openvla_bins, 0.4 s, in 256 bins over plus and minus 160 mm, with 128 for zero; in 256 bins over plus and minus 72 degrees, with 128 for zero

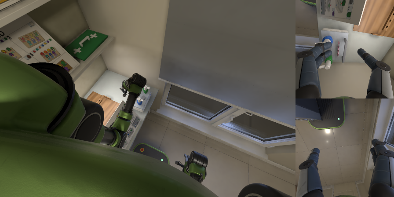R 250 475 792, 5 38 92, 42 -85 33, 126, tips 0 -75 146, 12 74 147, -12 74 147. L -146 -37 878, -11 42 90, -93 -37 6, 64, tips 0 41 146, 12 -40 147, -12 -40 147. Base. Head 25 62. Camera 1041, 0 -47 -88

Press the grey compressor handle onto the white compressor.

done
